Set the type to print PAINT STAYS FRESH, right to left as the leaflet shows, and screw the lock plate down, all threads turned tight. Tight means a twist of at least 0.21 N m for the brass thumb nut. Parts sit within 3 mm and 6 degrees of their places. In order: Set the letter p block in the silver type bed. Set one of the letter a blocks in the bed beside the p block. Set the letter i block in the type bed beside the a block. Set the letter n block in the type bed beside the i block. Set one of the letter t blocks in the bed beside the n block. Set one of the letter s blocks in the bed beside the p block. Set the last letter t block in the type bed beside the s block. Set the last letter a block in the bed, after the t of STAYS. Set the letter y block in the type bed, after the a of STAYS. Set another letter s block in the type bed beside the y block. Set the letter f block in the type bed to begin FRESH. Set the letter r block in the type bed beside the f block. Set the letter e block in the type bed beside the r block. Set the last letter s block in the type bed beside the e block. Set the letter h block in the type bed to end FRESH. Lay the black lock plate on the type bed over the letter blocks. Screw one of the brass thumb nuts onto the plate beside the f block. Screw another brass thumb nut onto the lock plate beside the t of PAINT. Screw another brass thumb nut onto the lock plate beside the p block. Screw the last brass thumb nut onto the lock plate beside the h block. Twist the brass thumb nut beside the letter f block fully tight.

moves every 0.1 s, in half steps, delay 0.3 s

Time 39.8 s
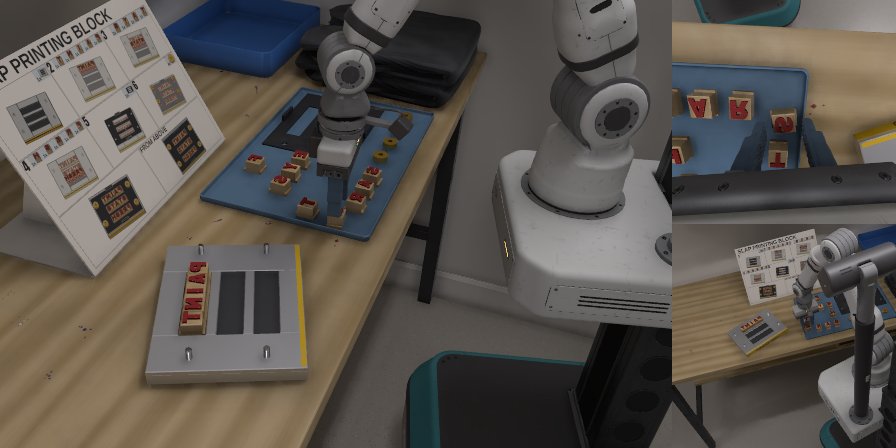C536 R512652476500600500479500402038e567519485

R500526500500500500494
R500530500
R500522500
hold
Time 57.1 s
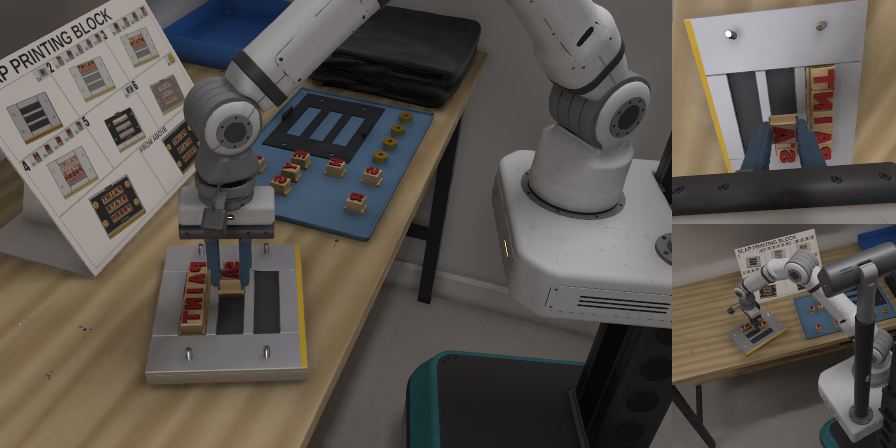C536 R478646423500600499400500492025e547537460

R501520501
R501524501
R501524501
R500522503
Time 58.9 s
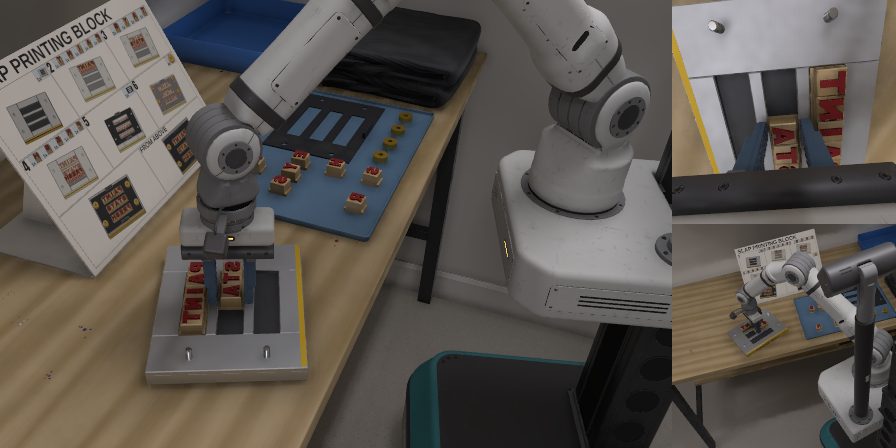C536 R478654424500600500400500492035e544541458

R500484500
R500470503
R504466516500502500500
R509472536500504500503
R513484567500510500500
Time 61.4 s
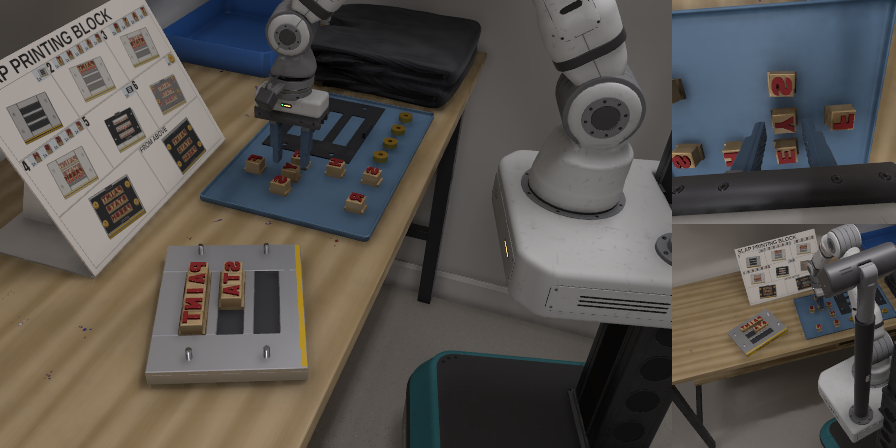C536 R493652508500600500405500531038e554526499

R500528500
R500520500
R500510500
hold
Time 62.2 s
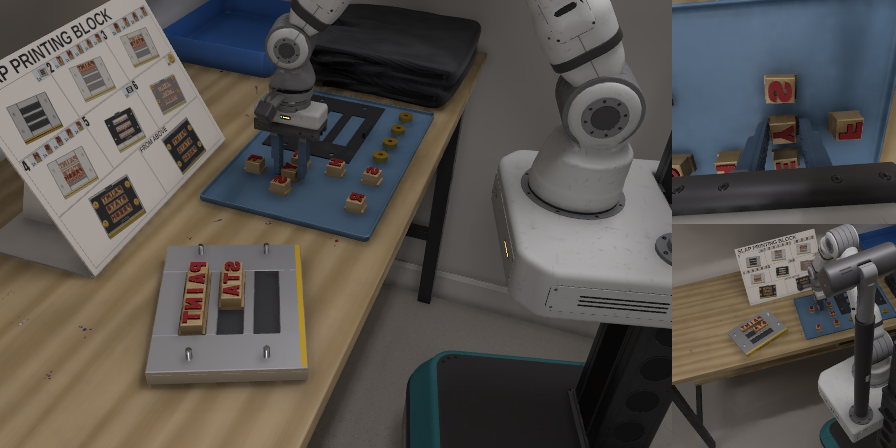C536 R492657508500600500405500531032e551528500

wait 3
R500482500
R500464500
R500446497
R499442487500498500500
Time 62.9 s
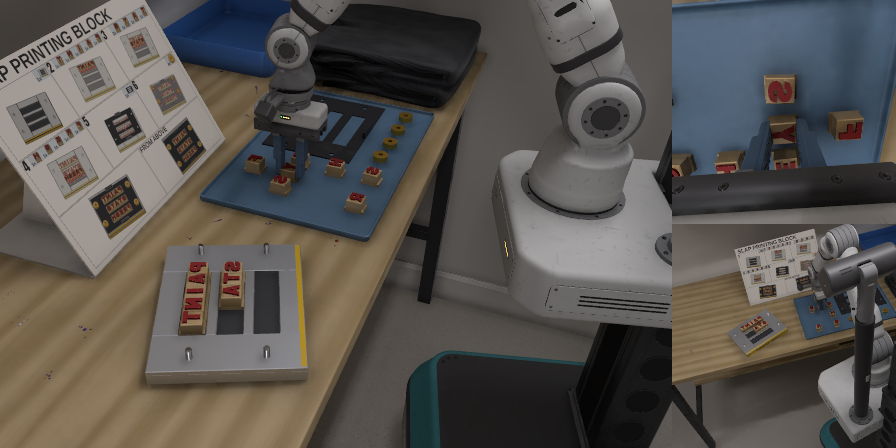C536 R492657508500600500405500531025e552527499

R493456463500494500500
R490476433500490500500
R484492403500488500500
R480498385500486500500
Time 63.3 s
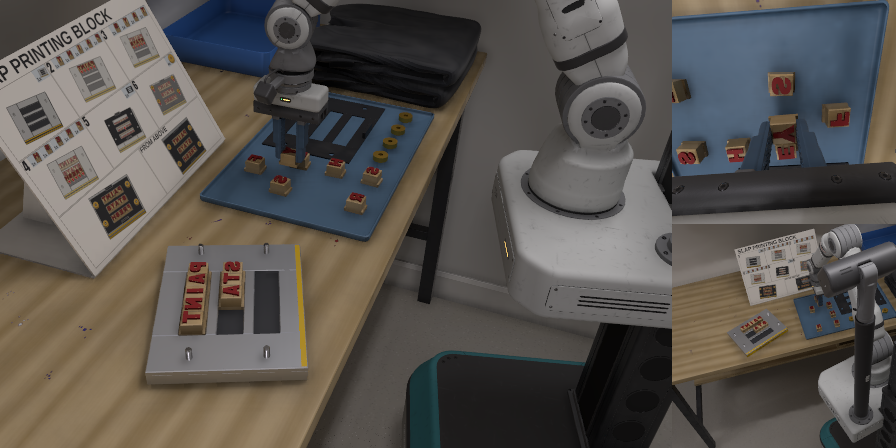C536 R492646504500600500405500530025e558523497

R479500375500484500500
R479500372499484501500
R479500372499484501500
R478500373497484500500
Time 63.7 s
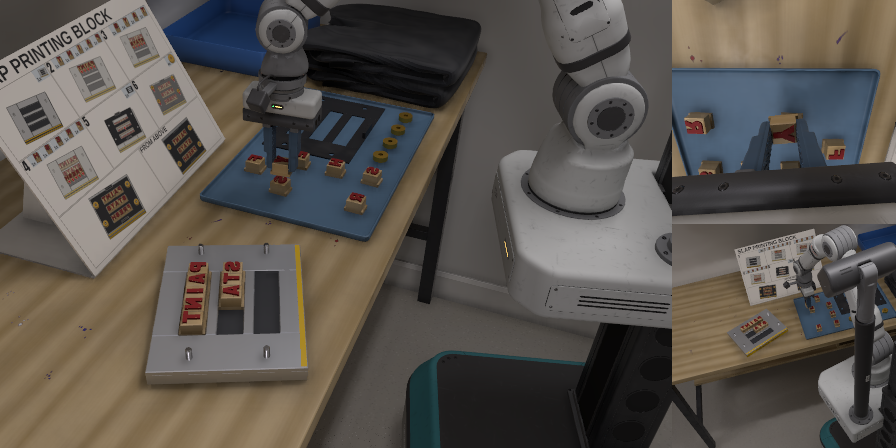C536 R489645482500600501402500520025e557524487

R478500373499484499500
R478500373499484501500
R479500372499484501500
R479502375499484501500
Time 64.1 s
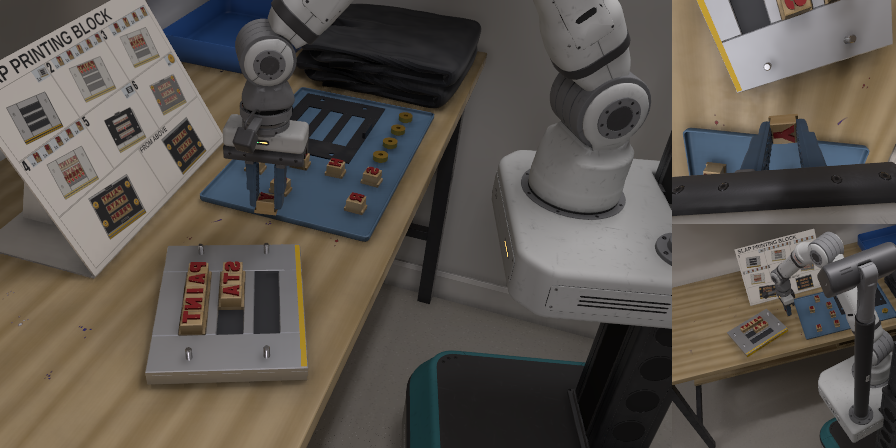C536 R484645456500600500400500509025e553528476

R480504379499484499500
R483504390499486499500
R486504417499490501500
R491504449499494501500
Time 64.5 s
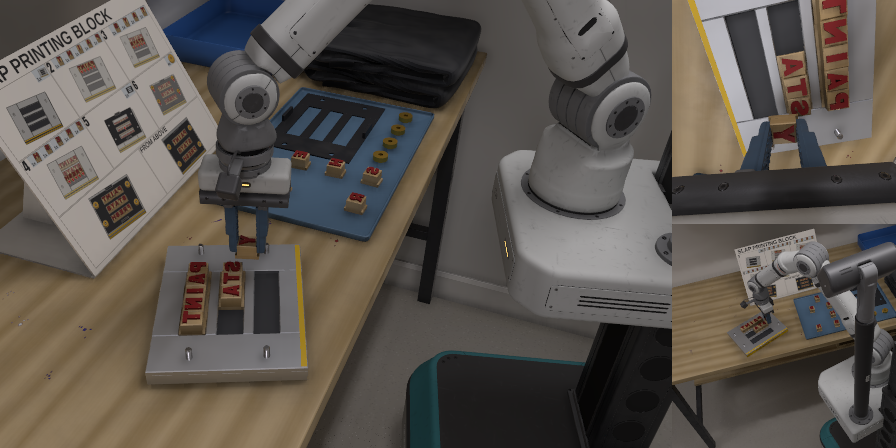C536 R480645430500600500400500497025e549534463

R495502477
hold
hold
hold
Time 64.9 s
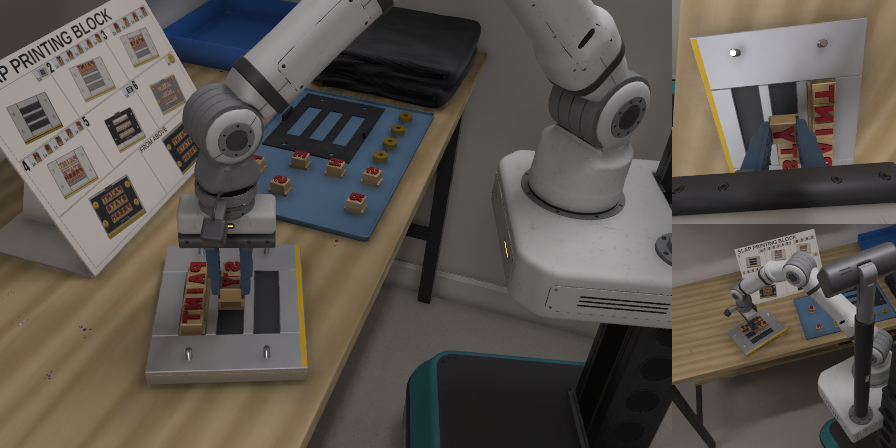C536 R478646417500600500400500492025e547539457

hold
R500508500
R501516499
R501524501
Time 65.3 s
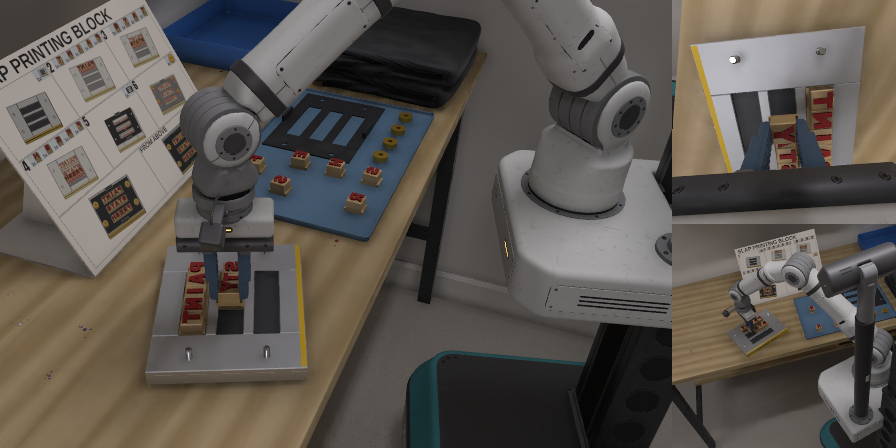C536 R478646417500600500400500492025e547539457

R501524501
R500522503500498500500
R501518501
R500514503
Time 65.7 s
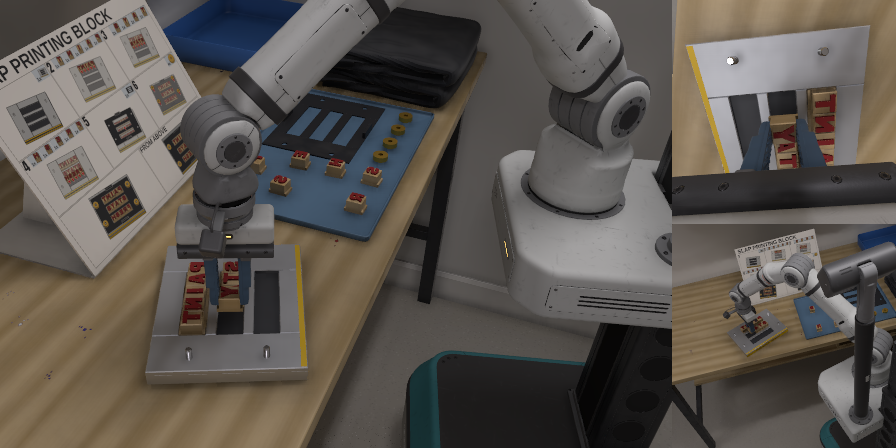C536 R478649417500600500400500492025e545541456

R499510501
hold
R500502500
hold
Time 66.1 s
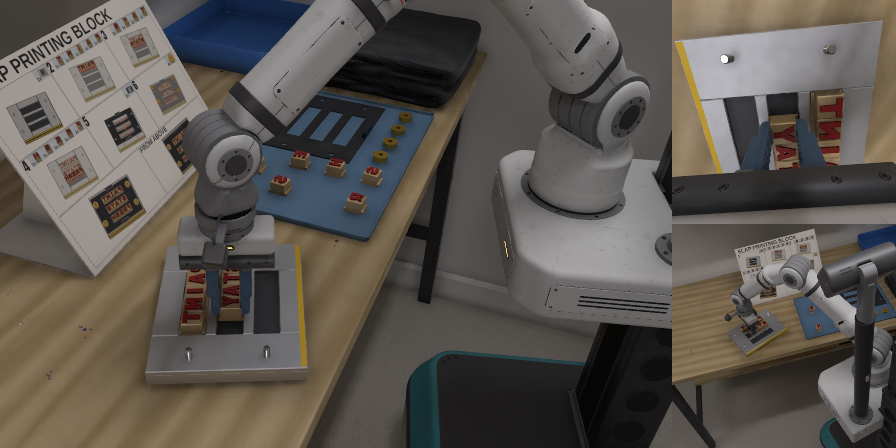C536 R478653418500600500400500491025e544542455

hold
R500500500500500500510
hold
hold
hold
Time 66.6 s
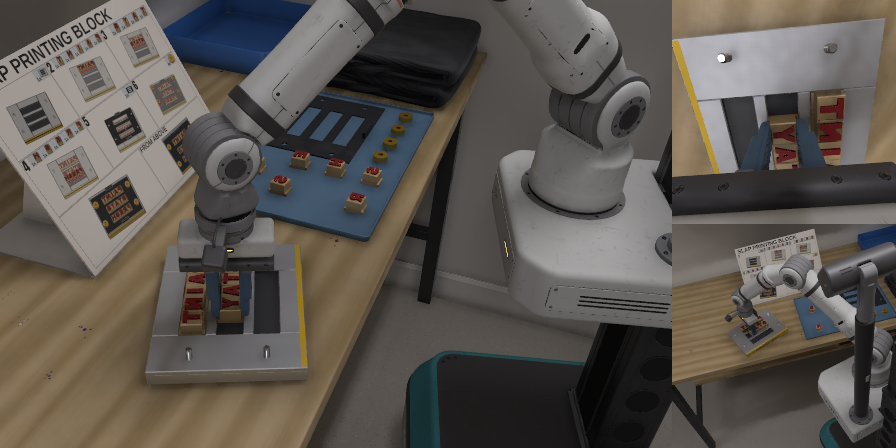C536 R478653418500600500400500491026e544542455

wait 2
R500484500
R500470503500502500500
R502466517500504500500
R507474540500506500503
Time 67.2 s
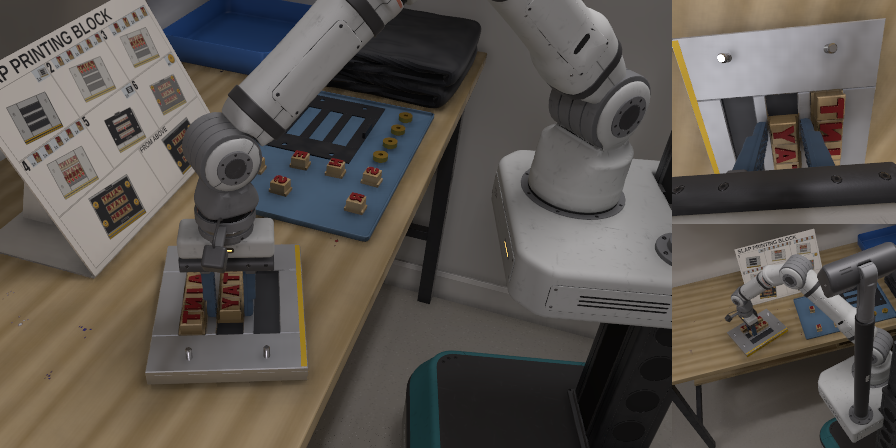C536 R478653418500600500400500491035e544542455

R511484577500512500500
R516492611500520500500
R518498631500524500500
R520500639501524499500
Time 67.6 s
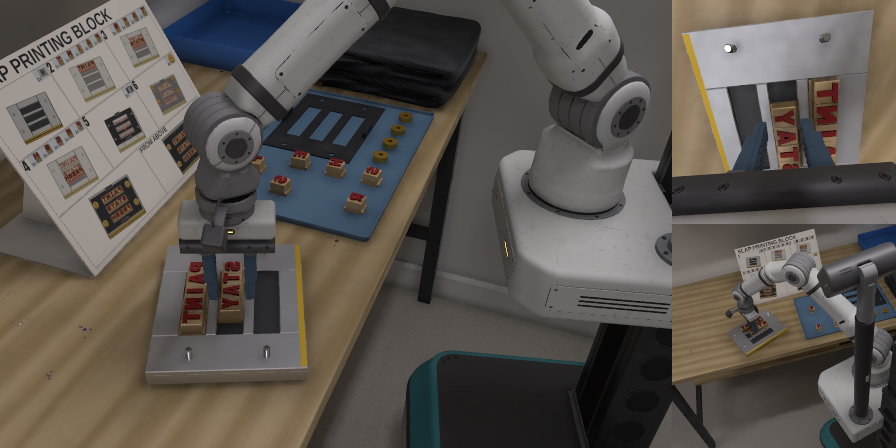C536 R479647426500600500400500496038e547537461

R522498641501524499500
R522498644500526500500
R522498644500526500500
R520502642501524499500
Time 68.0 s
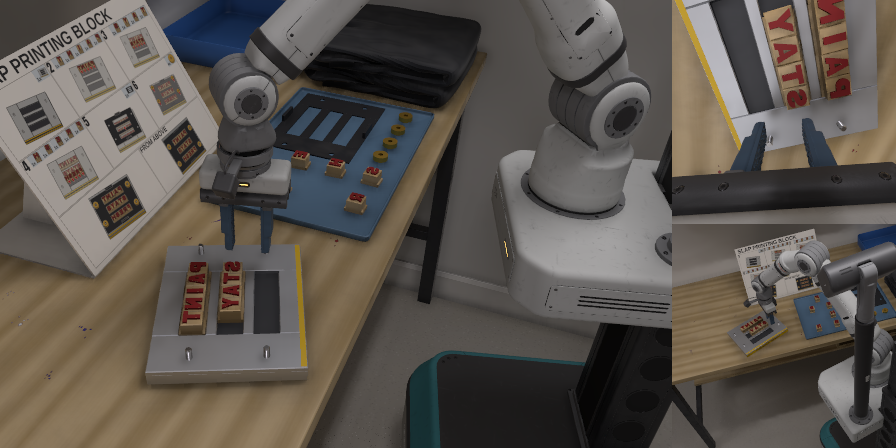C536 R482647450500600500401500511038e551529475

R519508635503524500500
R517518624503522500500
R514522594501516499500
R509522560501510499500
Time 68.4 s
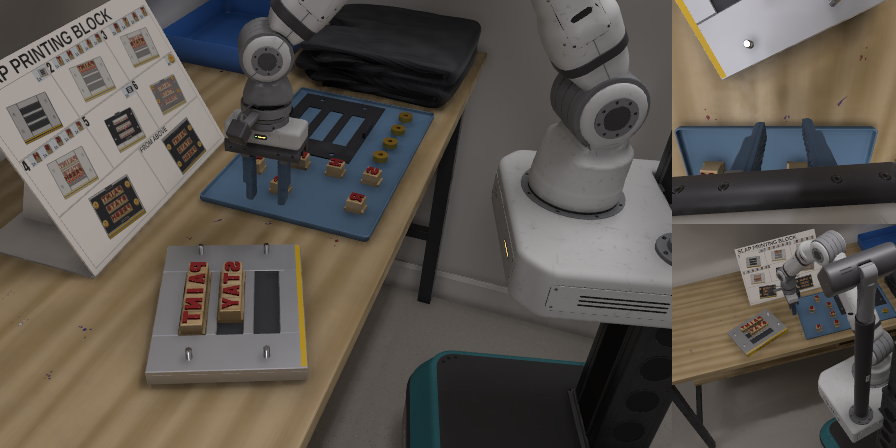C536 R487648483500600499405500531038e554526488

R505514528
hold
hold
hold
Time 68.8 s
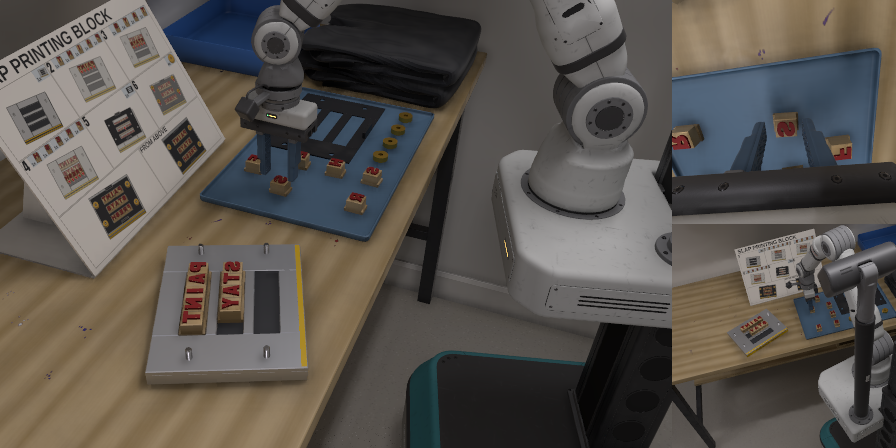C536 R489652497501600500408501539038e553527494

hold
R501514499
R501526499500502500494
R501528499
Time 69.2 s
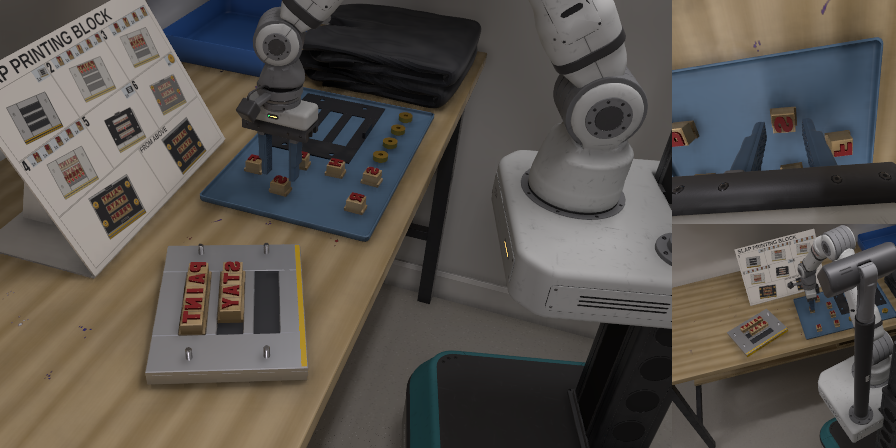C536 R489652497501600500408501539038e552527494

R500520500
R500510500
hold
hold
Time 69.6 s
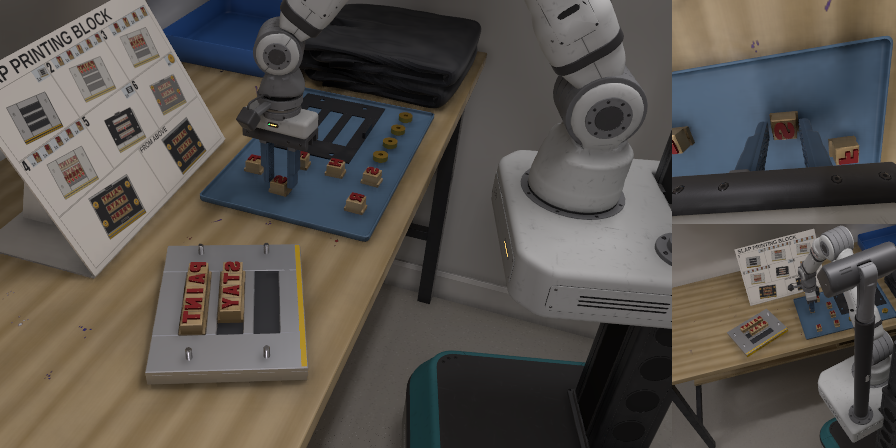C536 R489657497501600500408501540032e549529494

R500500500500500500487
R500500500
hold
hold
hold
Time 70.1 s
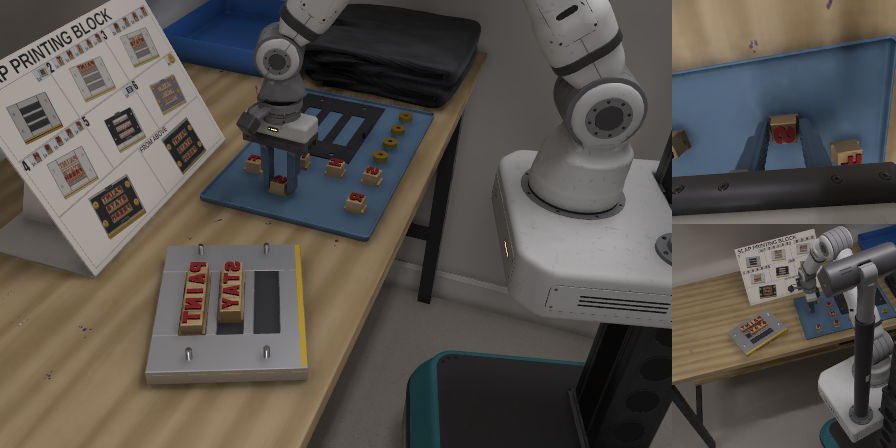C536 R489657497501600500408501540031e549529494

hold
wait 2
R500482500
R500464500
R499446496
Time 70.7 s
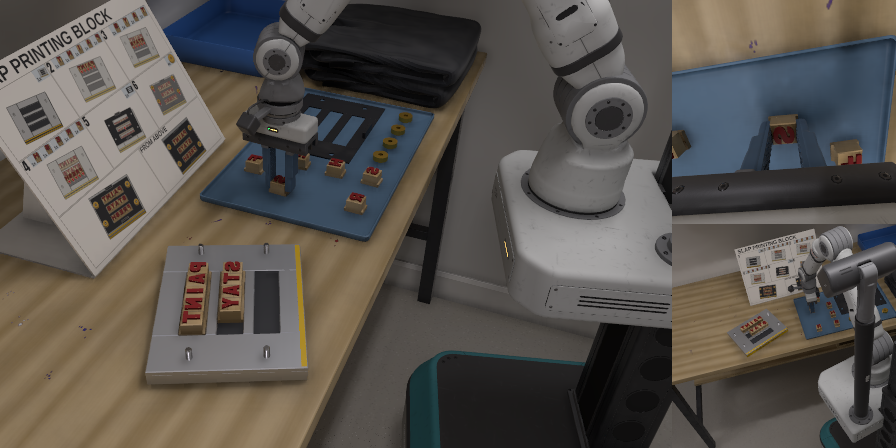C536 R489657497501600500408501540025e549529494

R498442486500498500500
R494456459500492500500
R491476426500488500500
R487492392500482500500
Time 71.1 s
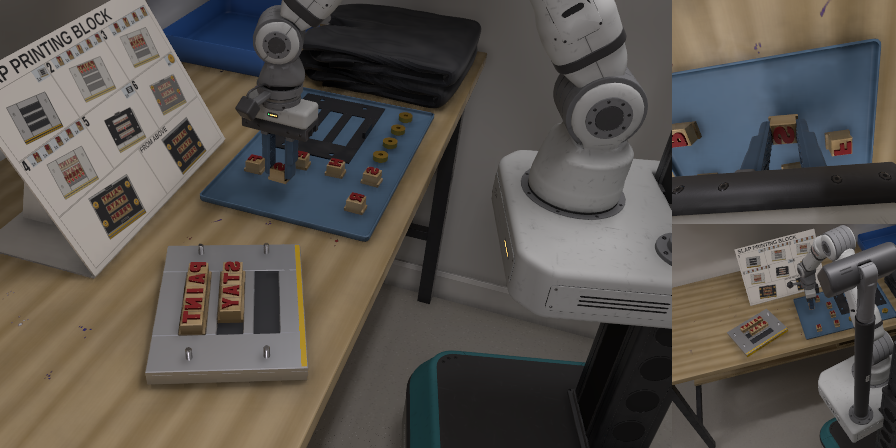C536 R489648496501600500408500539025e555525494

R484498371499478501500
R483500361499476501500
R481500359500478500500
R481500359500478500500
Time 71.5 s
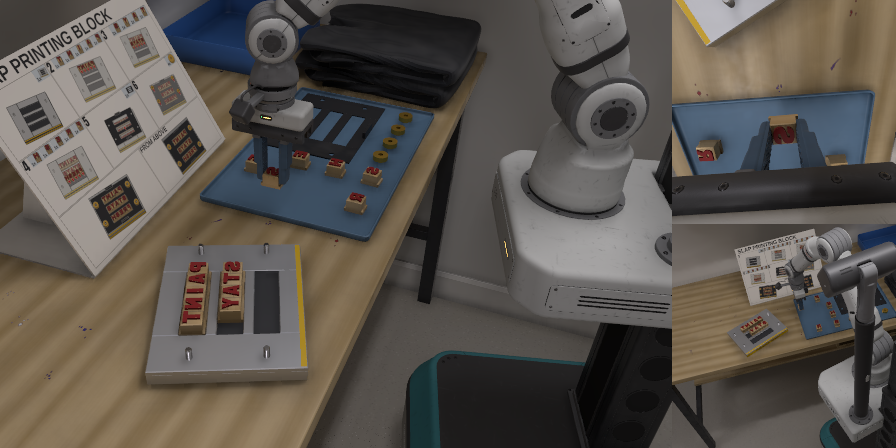C536 R486645472500600500403500526025e555525485

R483502358497476500500
R483502358497476500500
R483502361499478501500
R482502366499478501500
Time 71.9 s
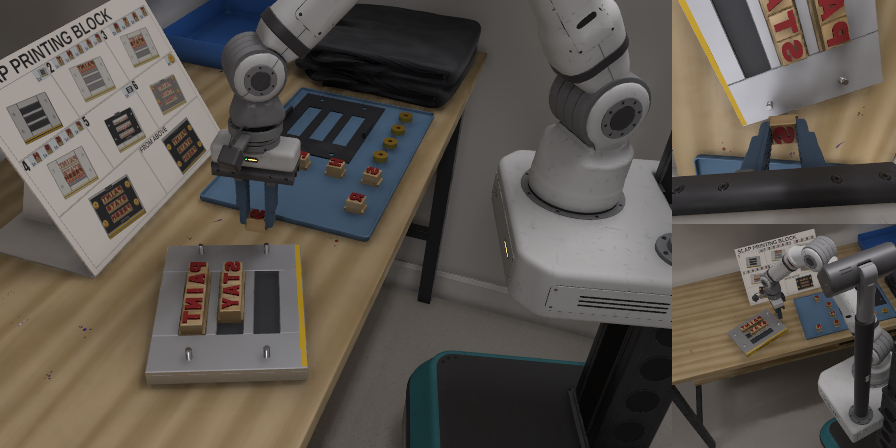C536 R483645447500600501401500512025e552530471

R485504378499480501500
R488504408499484499500
R492504442500490500500
R495502474
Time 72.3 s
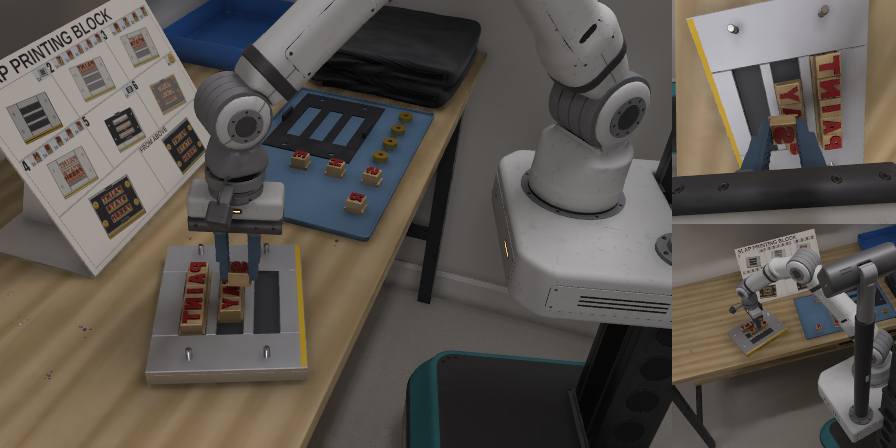C536 R480645419500600500400500496025e548537458

hold
R500500500
hold
hold
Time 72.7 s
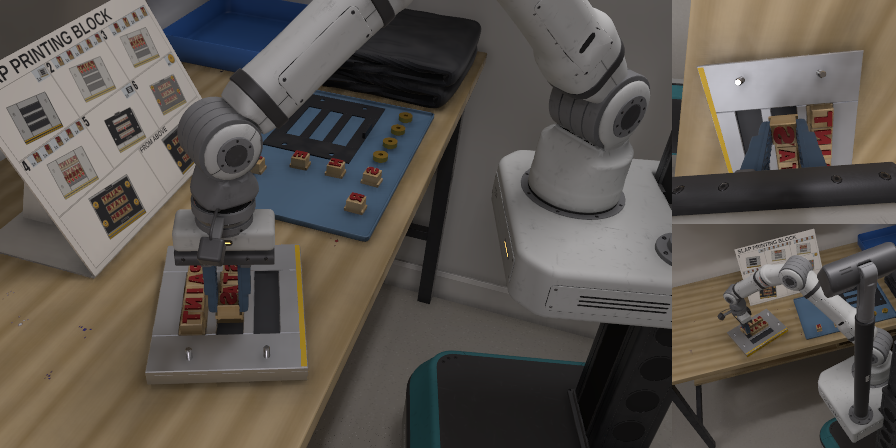C536 R479646411500600500400500492025e547541453

R501508501
R500518503499500499500
R500526503
R499526501
R501522501
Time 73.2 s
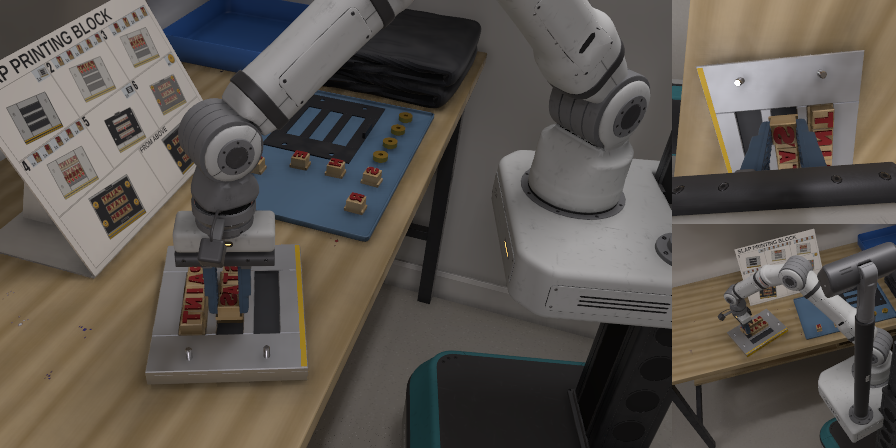C536 R479647412500600500400500492025e546541453

R501518501
R500514500
R500510500
R500506500
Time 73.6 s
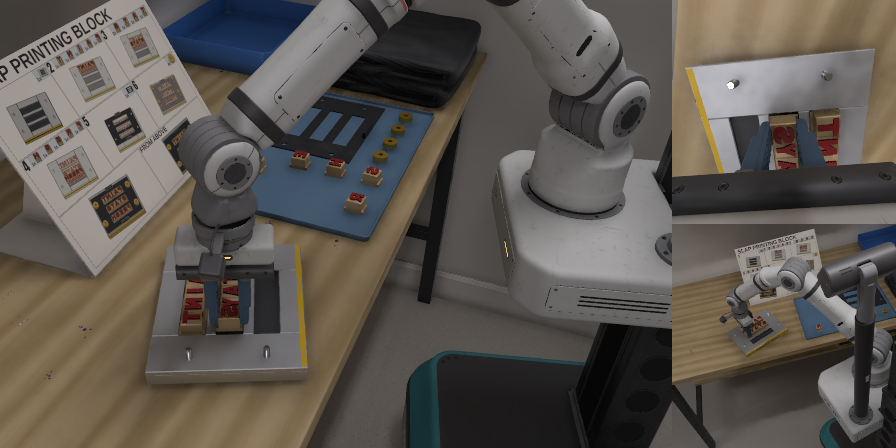C536 R479653412500600500400500492025e544543453

hold
hold
R500500500500500500510
hold
hold
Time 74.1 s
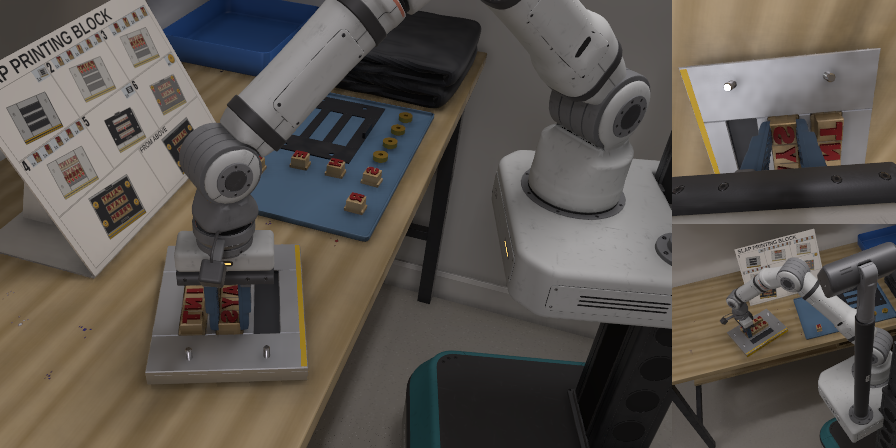C536 R479654412500600500400500492025e544544452

hold
hold
hold
R500484500
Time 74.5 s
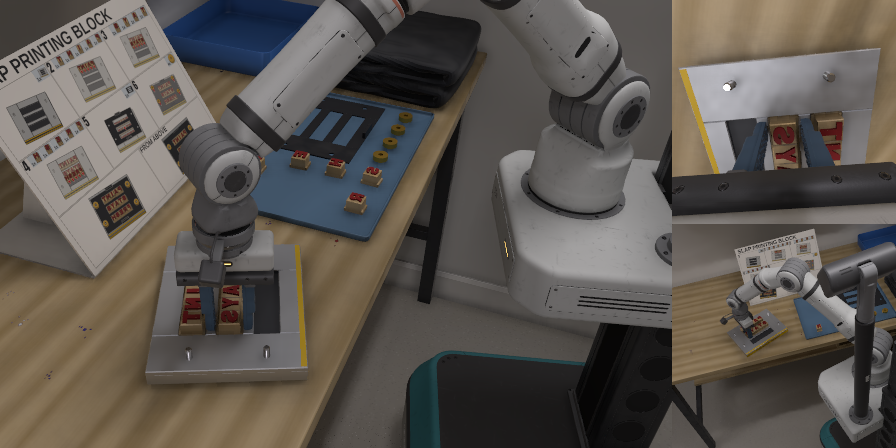C536 R479654412500600500400500492035e544544452

R500470503
R501466516500502500500
R500472535500504500503
R500484571500508500500
R499492602500512500500
R500498623500516500500
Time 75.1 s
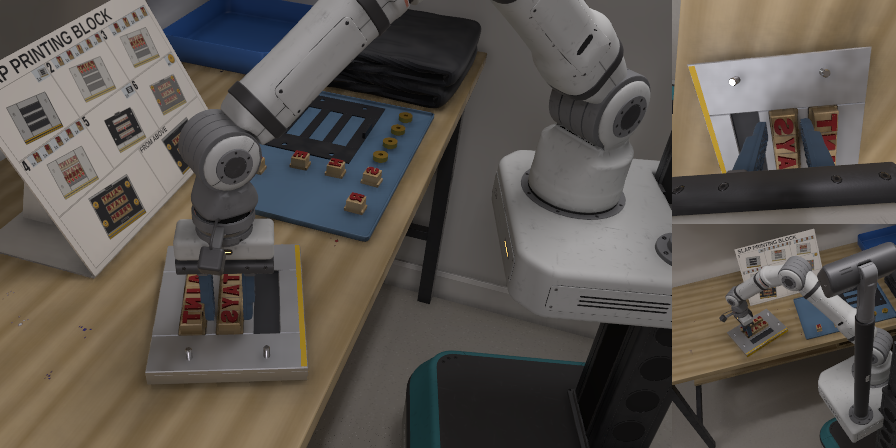C536 R479649414500600500400500493035e546540455

R498498630501516499500
R499500632501516499500
R498500633500516500500
R501500633501516501500
